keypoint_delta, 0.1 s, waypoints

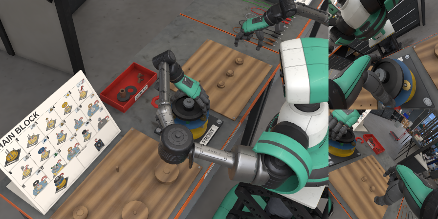R 331 944 1103, -1 100 0, -97 -1 24, 47, tips 15 4 124, 15 89 126, 7 43 74, -10 40 66, -21 39 59. L 92 1038 864, 0 100 1, -94 0 34, 96, tips 14 24 117, 22 -114 119, 4 -112 122, -12 -110 120, -28 -107 100. Base. Camera 2048, 0 77 63, 100 0 0

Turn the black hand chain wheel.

R499501501505499498496499500t500499500i500500500m500500500r500500500l500500500 L499502501503499506497499491t500501499i500499499m500499499r500499499l500498499 B500500500
